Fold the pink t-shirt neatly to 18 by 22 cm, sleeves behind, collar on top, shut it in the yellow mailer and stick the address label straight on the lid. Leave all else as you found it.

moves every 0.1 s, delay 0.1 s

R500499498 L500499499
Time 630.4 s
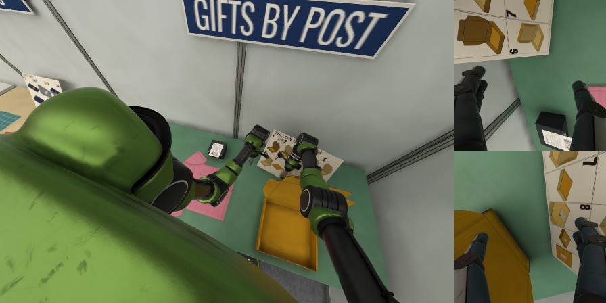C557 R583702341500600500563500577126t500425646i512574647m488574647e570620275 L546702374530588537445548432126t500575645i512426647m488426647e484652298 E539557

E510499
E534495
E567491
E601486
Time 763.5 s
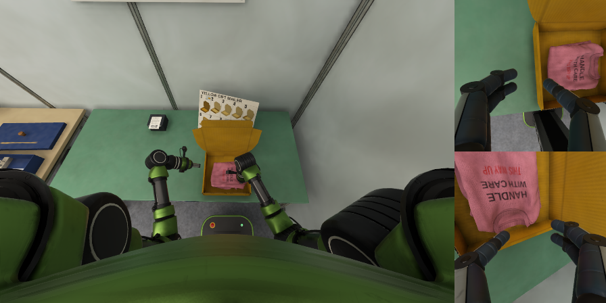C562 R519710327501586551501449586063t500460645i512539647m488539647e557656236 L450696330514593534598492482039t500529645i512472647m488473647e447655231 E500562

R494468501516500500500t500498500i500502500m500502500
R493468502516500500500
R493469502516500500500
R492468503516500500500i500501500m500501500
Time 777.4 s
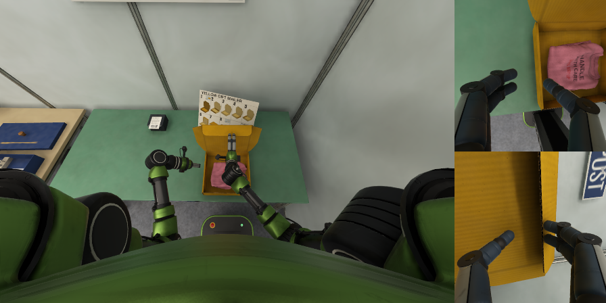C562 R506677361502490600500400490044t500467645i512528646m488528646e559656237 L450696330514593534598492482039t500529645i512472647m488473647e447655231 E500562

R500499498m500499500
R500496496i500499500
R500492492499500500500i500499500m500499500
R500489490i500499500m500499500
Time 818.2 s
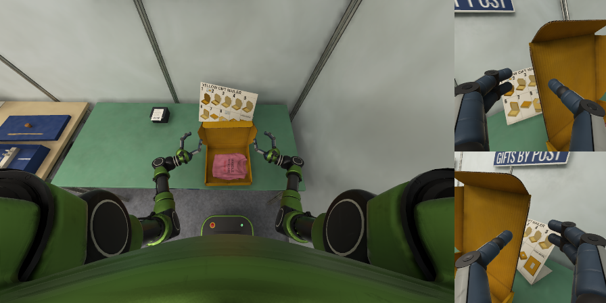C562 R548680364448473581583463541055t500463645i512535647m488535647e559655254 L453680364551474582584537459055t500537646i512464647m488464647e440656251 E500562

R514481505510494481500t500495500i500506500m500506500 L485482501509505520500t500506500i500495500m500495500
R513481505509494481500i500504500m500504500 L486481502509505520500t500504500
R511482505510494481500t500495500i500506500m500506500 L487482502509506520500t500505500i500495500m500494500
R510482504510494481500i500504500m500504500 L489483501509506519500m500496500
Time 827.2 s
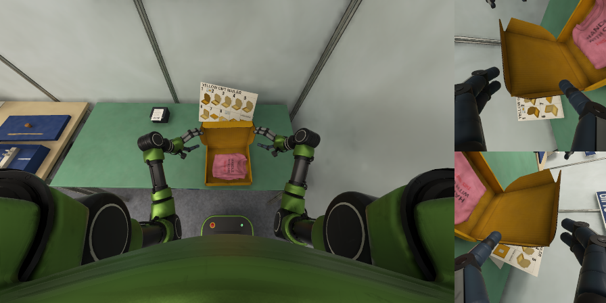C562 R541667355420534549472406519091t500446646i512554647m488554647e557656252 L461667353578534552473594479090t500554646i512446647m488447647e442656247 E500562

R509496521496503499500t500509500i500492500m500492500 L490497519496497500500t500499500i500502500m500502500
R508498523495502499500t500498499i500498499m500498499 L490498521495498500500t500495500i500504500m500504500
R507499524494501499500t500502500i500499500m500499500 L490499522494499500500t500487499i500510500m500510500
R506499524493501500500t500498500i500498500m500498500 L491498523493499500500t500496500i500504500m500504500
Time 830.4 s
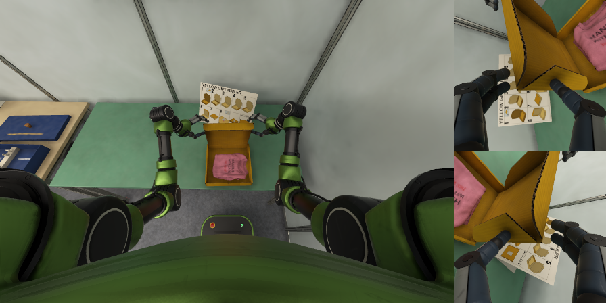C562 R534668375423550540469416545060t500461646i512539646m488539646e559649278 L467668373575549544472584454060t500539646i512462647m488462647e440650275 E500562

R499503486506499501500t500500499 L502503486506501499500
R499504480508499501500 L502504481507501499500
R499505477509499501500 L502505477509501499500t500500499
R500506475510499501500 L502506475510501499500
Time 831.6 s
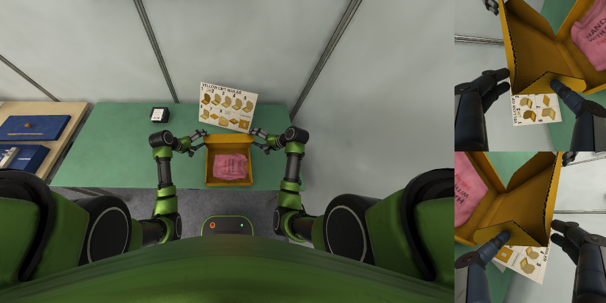C562 R534673358420538547469407521061t500460646i512539646m488539646e556655252 L468673356577537552470593478061t500539645i512462647m488462647e443656248 E500562

R500505489505499501500i500499500 L501506489505501500500
R500503494
hold
hold
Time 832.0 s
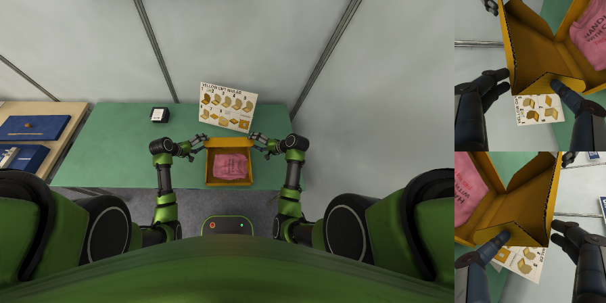C562 R534675354420534549469406514061t500460646i512539646m488539646e555656247 L468675352578534553470594484061t500539646i512461647m488462647e444656242 E500562

hold
R499500498 L501500498
R499501497501500500500 L501500497501500500500i500502500
R499501495502499500500i500498500 L501501496502501500500
R500502494503499500500t500501499 L501502494503501500500
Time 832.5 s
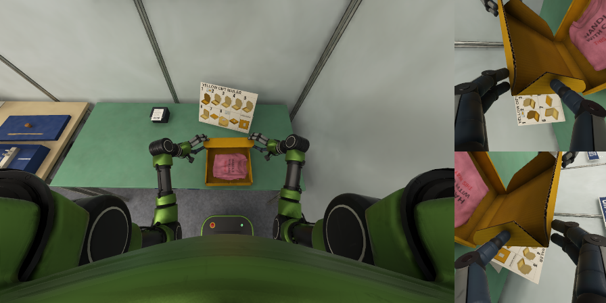C562 R534675354420534549469406514061t500461646i512539647m488539646e555656246 L468675352578534553469594484061t500539646i512461647m488462647e444656241 E500562

R500504491505498500500 L501504491505502500500t500499499
R500505488506498499500 L501506488506502501500
R500507485507498499500 L501508485507502501500i500502500
R499509483508498499500i500499500 L501509483508502501500t500499500i500501500
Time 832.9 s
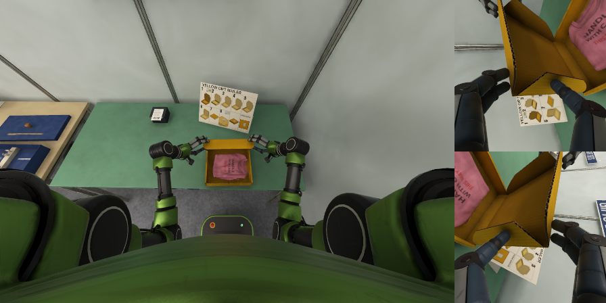C562 R534676352419532549468406510061t500461645i512539647m488539646e554656243 L469676350578532553469594489061t500540645i512462647m488462647e444656238 E500562

R499511481507497498500t500508500i500494500m500494500 L502511481507503502500t500492499i500506499m500506499
R499512479506496498500t500515498i500489499m500489499 L502512479506504503500t500485498i500511499m500511499
R500513479505496497500t500520496i500484498m500485498 L502513479504504503500t500480497i500515498m500514498
R500514479504496497500t500512497i500489498m500491498 L501514479504504504500t500488498i500510499m500509499
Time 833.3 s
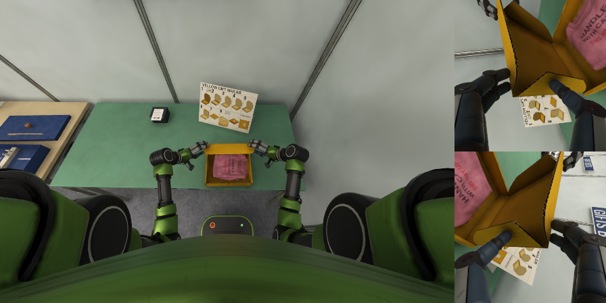C562 R534679347418530549466406502053t500465645i512537647m488535646e553656237 L469679345579530553467594497054t500535644i512464646m488465646e446655231 E500562

R500515481505496496500t500508499i500489498m500491499 L501515481504504504500t500492499i500510499m500510499
R500515483506497497500t500501502i500494500m500496500 L502515483506503504500t500498501i500506500m500507500
R499515484507497497500t500500502i500496500m500498501 L502515484506503503500t500500501i500503500m500505500
R499515484507497497500t500499501i500498500m500500501 L502515485507503503500t500501501i500501500m500502500
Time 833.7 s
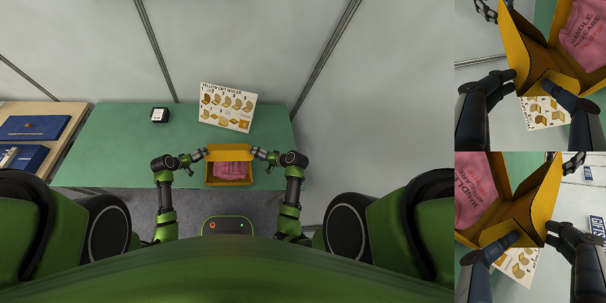C562 R534684341417531547463407495037t500474644i512529646m488527646e551655231 L469684339580531551463593503037t500526644i512472646m488471646e447654226 E500562

R499516484506497497500t500499500i500500501m500502500 L502516484506503503500t500501501
R499517484505497496500t500499500i500501500m500501500 L502517484505503504500i500499500m500501500
R499519483504496496500t500501500i500499500 L502519483504504504500t500499500i500499500m500501500
R499520483504496496500t500501500i500500499 L502520483504504504500t500500499m500499500
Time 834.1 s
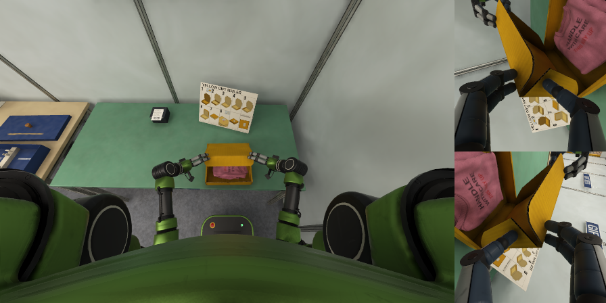C562 R534689336417530546460409488039t500472644i512529647m488528646e549654226 L469689334581530551459591510038t500528645i512473646m488472646e448653220 E500562

R499520485505497496500t500499500i500502500m500501500 L502521484504503504500t500501499i500498500m500497500
R499520486505497497500t500497500i500504500m500503500 L502521485505503504500t500503500i500497500m500496500
R499520487506498497500t500496500i500505500m500505500 L502520487505502504500t500504500i500495500m500495500
R499520488506498497500t500496500 L502520488506502504500m500497500
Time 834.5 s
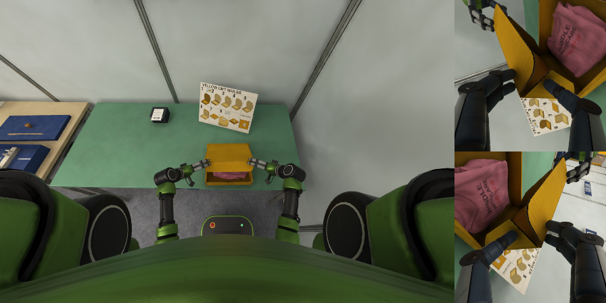C562 R534695331416532545457412482042t500471644i512531646m488529646e547653221 L470695329581532549456588516042t500529644i512471646m488470646e449652215 E500562

R499521490507498497500t500497500i500501500 L502521490506502504500t500503500
R499521491507498497500t500497500i500499500 L502521491507502503500i500499500
R499521492507498497500 L502521492507502503500
R499521492507498497500t500499501 L502521492507502503500
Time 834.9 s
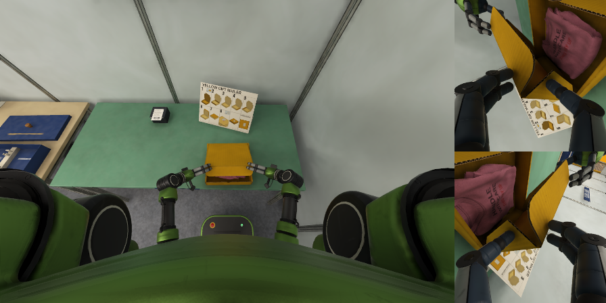C562 R534701328416532545454415475049t500467644i512534646m488533646e546653218 L470701326581532549453585523049t500533644i512467646m488467646e450651212 E500562

R499521492507498497500 L502521493507502504500
R499521493507498497500 L502521493507502504500t500500501
R499521494507499497500 L501521494507502503500
R499519495506499497500t500501500 L501520494506501503500t500499501
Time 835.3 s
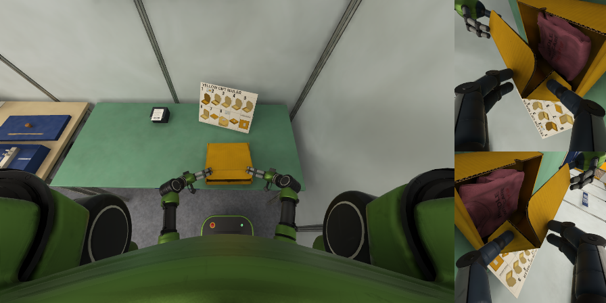C562 R534707326416531545452419467050t500466645i512533646m488533646e545652216 L470707324581531550450581530050t500534644i512467646m488467646e450650210 E500562

R499517495505499498500 L501517496505501502500
R499513496504499498500 L502513497504501502500t500498500
R499510498 L502510498
R499506499502500500500t500502500
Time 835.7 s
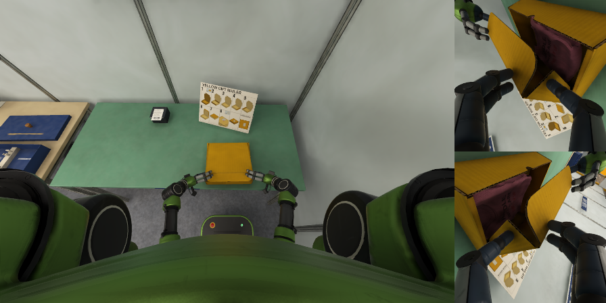C562 R534713324417531546450422462049t500467645i512533646m488533646e545652216 L471713323581531551448578535049t500533645i512467646m488467646e450650210 E500562

R499504499501500500500 L501503499501500500500t500498500
hold
L501501500
Lt500498499
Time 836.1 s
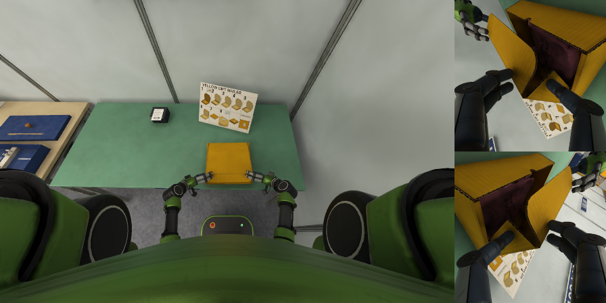C562 R534714324417531547450423461049t500467645i512534646m488533646e544652216 L471714322580531551448577537049t500533645i512467646m488467646e450650210 E500562

Rt500502500i500499500
Lt500498499
hold
Lt500498500
R500499500t500500499m500501500 L500499499t500499500i500499500m500499500
R501499500499500500500t500499500 L499499499t500500501
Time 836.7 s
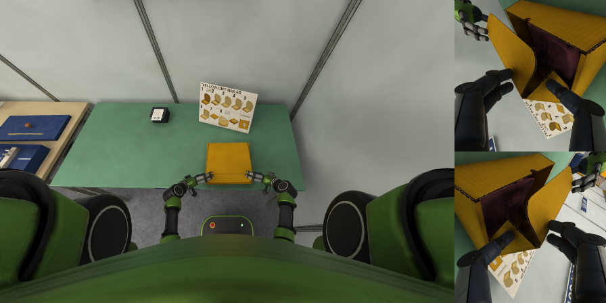C562 R534715324417531547450423461049t500467645i512534646m488533646e544652215 L471715322580530551447577537049t500533644i512467646m488467646e450650210 E500562

R503498501498501500500t500497500i500501500m500502500 L498499499499500499500t500502501i500498500m500498500
R504498501497502500500t500497501i500501501 L497498499t500502501
R506497501496502499500t500496501i500502501m500503500 L496498500498500499500t500503501
R506497500494503499500 L495498500
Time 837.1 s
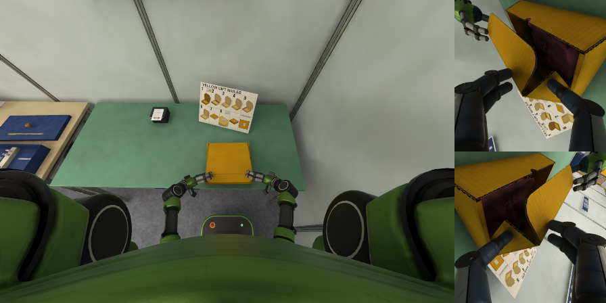C562 R535714324418532547449423463053t500464645i512535647m488534646e544652216 L470714322580530551448577536052t500535645i512466646m488466646e451650210 E500562

R507497499493503498500t500497501i500502500 L495498501498500498500t500503501i500498501m500498501
R506497498490504498500t500497501 L494498501497500498500t500503501
R506496497487506497500t500498500m500502500 L494497502496500497500t500505500i500497500m500497500
R506496497484507497500t500500499 L494496503495500497500t500502500
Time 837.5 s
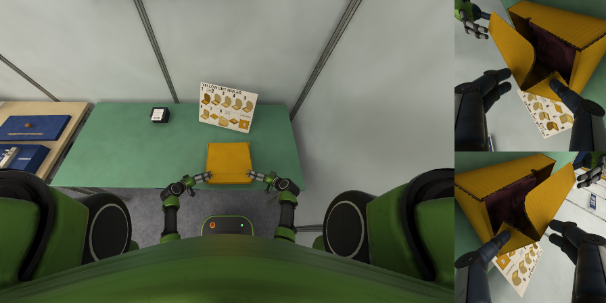C562 R537714324420537547446421471059t500461646i512537647m488536646e544652215 L468714322581530550449579534058t500538646i512464647m488464647e452650211 E500562

R506496496483508496500t500500499i500502499 L495496504495500497500t500502499i500497500m500497500
R507496496482509496500i500501500 L495496506494499496500
R507496496482509496500t500499500i500502500m500502500 L496496507494499496500t500502499i500496500m500497500
R507496495482509496500 L496495508493499496500t500502500i500497500
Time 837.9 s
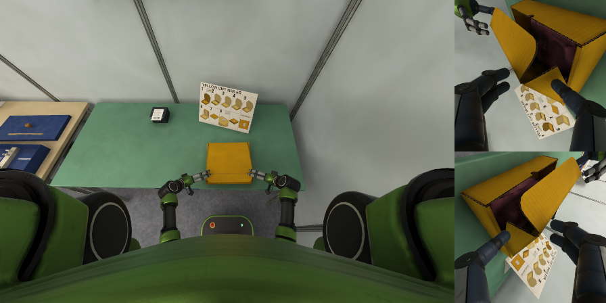C562 R539713322426548546442419491060t500461645i512538647m488538646e545652215 L467713324582530549452583529063t500541645i512461647m488461647e452651213 E500562

R506496495482508496500t500498500i500502500 L497495509493499496500t500503500i500496500m500496500
R505496495482508496500t500499500 L497495510493500496500m500497500
R504496496482508496500t500498500m500502500 L497496510493500496500t500503500i500497500m500496500
R503496496483508496500i500501500 L498496511493500496500m500498500
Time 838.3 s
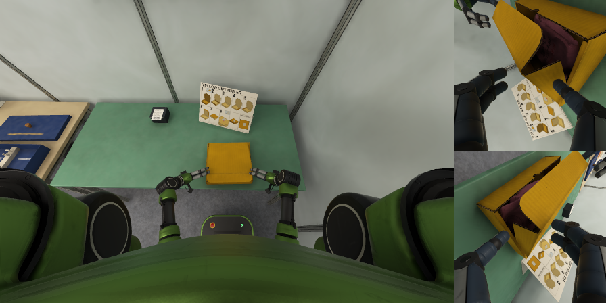C562 R541712321432560542438422511063t500459645i512540647m488539646e547652216 L466711326583530547455587523070t500544645i512457647m488457647e452652217 E500562

R502497496483508496500i500501500 L498496512494499496500t500503500i500497500m500497500
R500497496484510496500 L499496513494499496500
R498497496486513496500 L499497513494499496500t500503500i500497500m500497500
R496497496489517496500 L499498513493500496500
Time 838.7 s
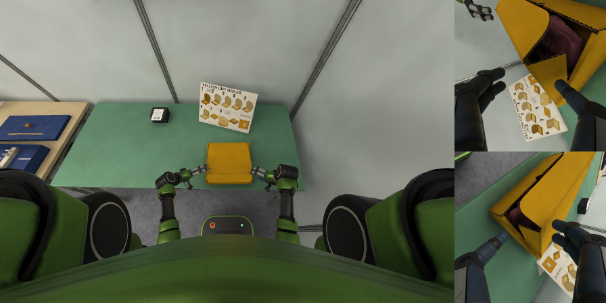C562 R541711320438570537437428531065t500458645i512540647m488540646e550653219 L465710330584530546459590516075t500547645i512454647m488455647e450653222 E500562

R493497495492520496500 L499499514493500496500t500503500i500497500m500497500
R490497494493522496500 L500500516493500496500
R487497494494523496500 L501500519493499496500t500503500i500497500m500497500
R485497495494523495500 L502502522493499496500
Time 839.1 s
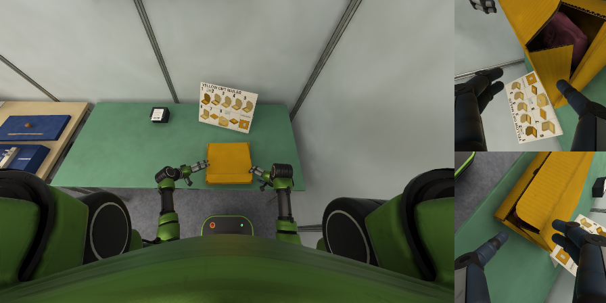C562 R540710318450576542443435550065t500458645i512540647m488540646e552653218 L465710335585529544463592509081t500550645i512452647m488452647e448655228 E500562

R483497495495523495500t500501500 L504502525493499496500t500503500i500497500m500497500
R481497495495524495500 L504504527493499496500
R480498495495524496500 L505504528493499496500t500503500i500497500m500497500
R480498495495524496500 L505505527493500496500
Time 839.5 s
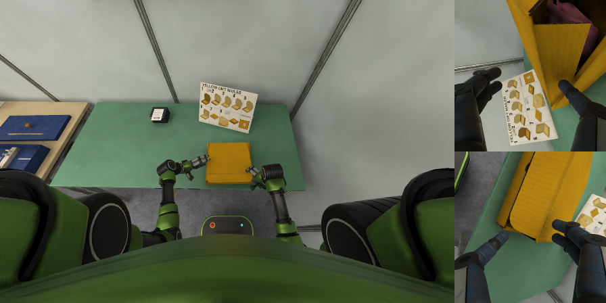C562 R535710317466581548455441567065t500459645i512540647m488540646e557653217 L466711342586529543467594502087t500552645i512449647m488449647e445656236 E500562

R479498496495523496500t500501500i500499500m500499500 L505505526493500496500t500503500i500497500m500497500
R478499496495519497500t500504500i500497500m500497500 L504505523493500496500
R476499497496516498500t500502500 L504505519493499496500t500502500i500497500m500497500
R474499497497513499500t500506499i500496499m500495500 L503505514494499496500i500498500
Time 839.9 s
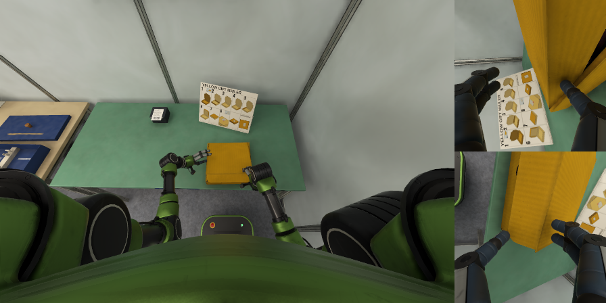C562 R528710316481585550470447579061t500461645i512539647m488539646e561653220 L468713350587528541472596495092t500555646i512446647m488446647e443656247 E500562

R471499498498512500500t500502500i500498500m500498500 L502505509495499497500t500501500
R469499498498512500500t500504500i500497500m500497500 L501505504
R466500499498512500500t500500501i500500501m500500501 L501505502498500499500
R463500500498511500500t500503500i500497500m500497500 L501506500
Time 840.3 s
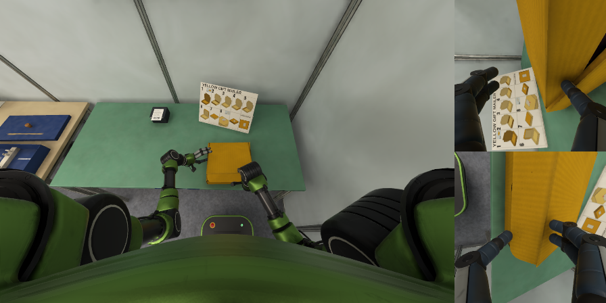C562 R520710316489586550480449584054t500465645i512536646m488536646e563654226 L468715353587528540475596489095t500556645i512445647m488445647e442656252 E500562

R461500501498511500500t500500501i500499500m500500501 L501506500
R460500502498511501500t500504500i500497500m500497500 L501506499t500501500
R461500502498511501500t500501500i500499500m500499500 L501505499
R465500502498509500500t500500499i500499500m500498500 L501504499
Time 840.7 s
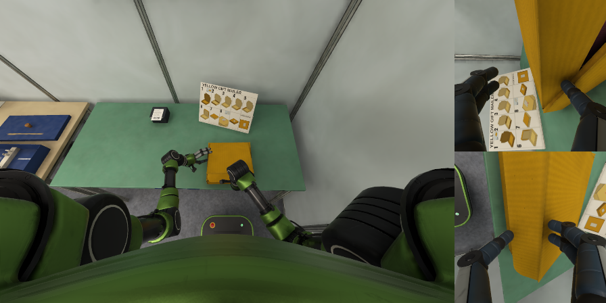C562 R508710317495587549491451586050t500467646i512534647m488534647e560656234 L469717354588527540475596489094t500556646i512445647m488445647e441655254 E500562

R469500502498507500500t500499500i500499500 L501504499
R477500501499505500500
R485500501499504501500 L502503499t500505500
R492500500
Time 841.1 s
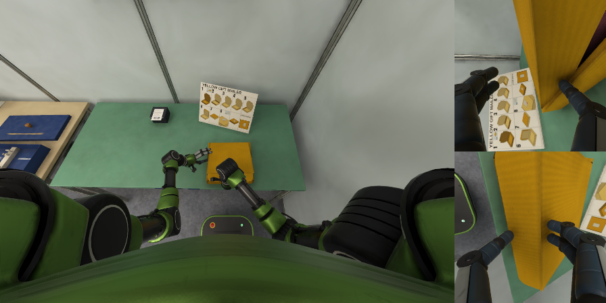C562 R499710318499588548498452588050t500466645i512533647m488533647e556656241 L469717354587528540475596489091t500553646i512445647m488445647e442655254 E500562

L502502499t500508499
hold
R500499499500500500500 Lt500510499
Lt500510498
Lt500511498
Lt500512498
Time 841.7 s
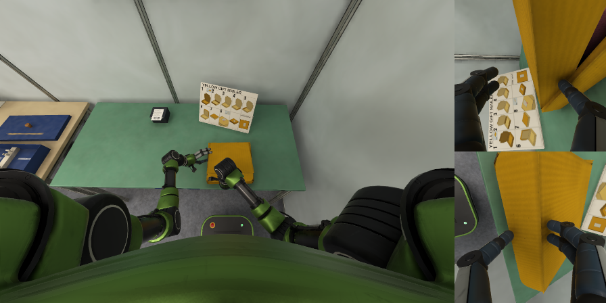C562 R497710318500588548499452588050t500466646i512533647m488533647e555656242 L468717354587528540474596489091t500552646i512445647m488445647e441655255 E500562

R501500500501500500500t500505499i500497499m500496499 Lt500513498
Rt500502500i500498500m500498500
R501502500502500500500t500505499i500496499m500496499 Lt500514497
R500503500504500500500t500499500i500499500m500500501 Lt500514497
R500504501505500500500m500501500 Lt500515497
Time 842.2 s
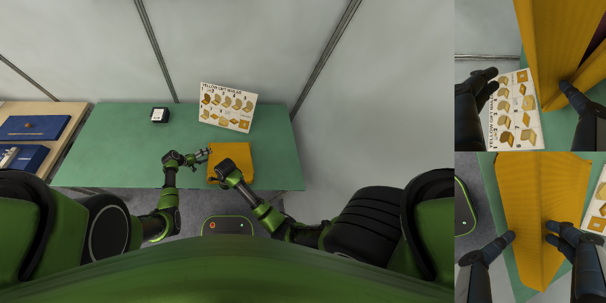C562 R497710318500588548499452588044t500469645i512531646m488530646e555656242 L468717354587528540475596489092t500553646i512445647m488445647e441655255 E500562

R500505501507500500500 Lt500515497
R500506501509500500500 Lt500515497
R500508500510500500500i500501501 Lt500516497
R500509500511500501500
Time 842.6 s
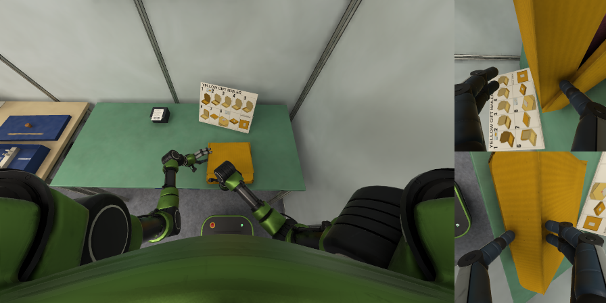C562 R497711319500584554499446584046t500468645i512530646m488531646e556656241 L469717354587528540475596489093t500554646i512445647m488445647e441655255 E500562

R500509501511500501500m500499500 Lt500517497
R501509501511500500500
R501509501511500500500t500503501i500497500m500497500 Lt500517496
R500508502511500500500t500505499i500495499m500496499 Lt500517496
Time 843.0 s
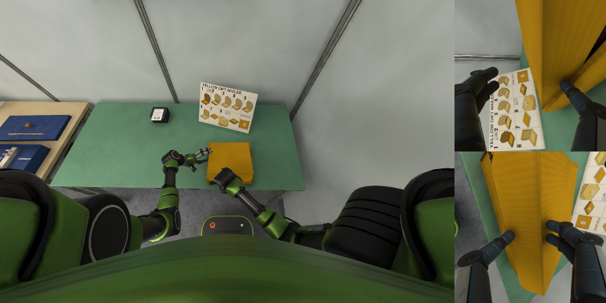C562 R497714319500577563500437577046t500468645i512531647m488531646e559656238 L468717354587528540475596489094t500555646i512445647m488445647e441655255 E500562

R500508502510500501500
R500507502509500501500t500506499i500495499m500496500
R500507503509500500500 Lt500518496
R500507503509499500500m500497500
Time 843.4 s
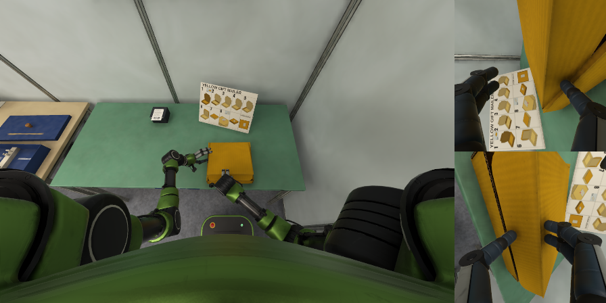C562 R497716320500570571500429570040t500471645i512528646m488528646e562656236 L469717354587528540475596489094t500555646i512445647m488445647e441655255 E500562

R500507503509499500500t500504500i500496500m500497500
R500505503507500500500m500497500
R500504503505500500500t500505499i500496500m500497500 Lt500518495
Rt500504499i500497500
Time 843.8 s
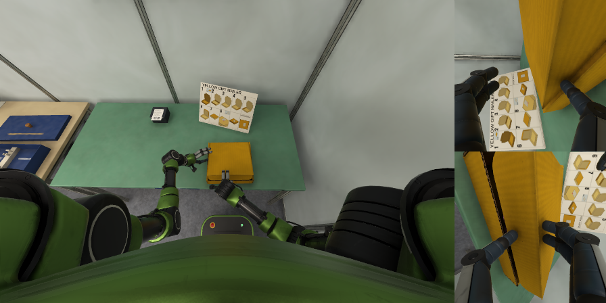C562 R497718320499563578499422563036t500473645i512525646m488526646e564655236 L469717355587527540475596489094t500556646i512445647m488445647e441655255 E500562

Rt500503500i500499500m500499500 Lt500518495
Rt500501500m500501500 Lt500519495
Ri500501500
hold
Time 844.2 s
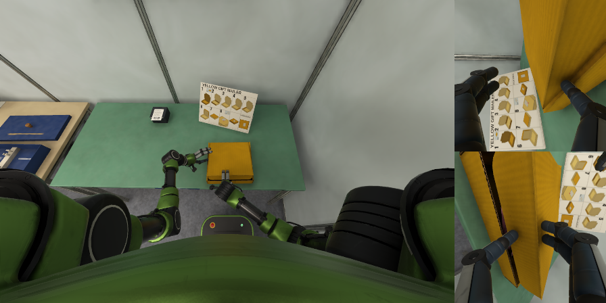C562 R497718321499561579499421561035t500473645i512525646m488525646e564655235 L469717355587527540475596489095t500556645i512445647m488445647e441655255 E500562

Rt500500501
Rt500499500
R500500502501500500500m500501500
R500500503502500500500
R500501503503500500500
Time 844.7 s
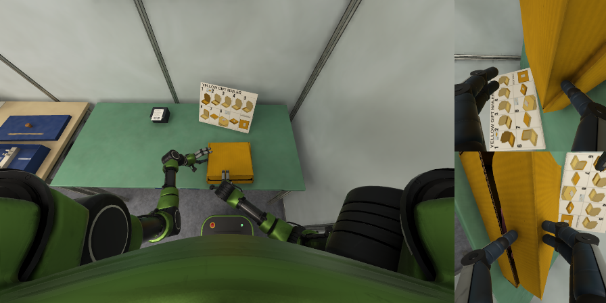C562 R497718321499561579499421561036t500472645i512525646m488526646e564655235 L469717355587527540475596489095t500556645i512445647m488445647e441655255 E500562

R500502503504500500500t500502500m500499500
R500503503504500500500t500500501i500501501m500500501
R500504502t500500501 Lt500519496
R500505502502500500500
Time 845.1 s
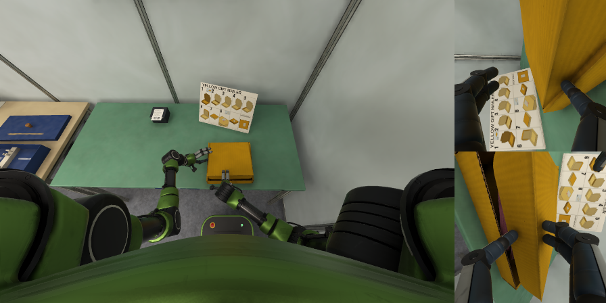C562 R497719321499558581499419558036t500473645i512526647m488526647e564655235 L469717355587527540475596489095t500556645i512445647m488445647e441655255 E500562

R500506501
R500507501 Lt500519495
R500507501499500500500
R500507502497500500500
